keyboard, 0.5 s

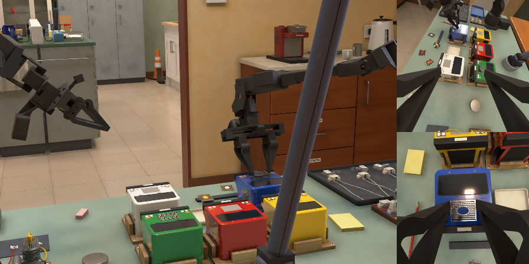R 137 393 1180, 14 90 -41, -95 0 -32, 39. L -201 244 1024, 73 66 19, 36 -13 -92, 66. Camera 494, 0 25 97, 100 2 0

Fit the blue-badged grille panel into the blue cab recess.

R> f3 w1 i1 x2
